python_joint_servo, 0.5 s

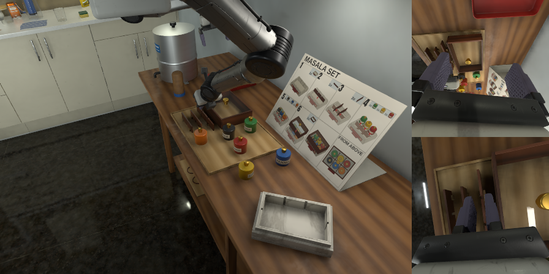R joints 49 -2 -132 85 16 -19 -143, 180 151 87, -16 64 -75, 97 25 0, 18. L joints -25 40 6 131 43 -92 114, 277 355 269, 12 -12 -99, 99 3 12, 94. Torso joints 637. Base. Camera 61 -848 689, 9 79 -61, 98 -16 -6
right.servo_j([0.859, -0.030, -2.304, 1.485, 0.271, -0.326, -2.498])
right.gripper.move(0.018)
left.servo_j([-0.438, 0.698, 0.102, 2.290, 0.750, -1.600, 1.983])
left.gripper.move(0.094)
torso.move(0.637)
base.move(0.000, 0.000, 0.000)

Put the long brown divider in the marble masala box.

right.servo_j([0.781, -0.062, -2.327, 1.311, 0.240, -0.225, -2.500])
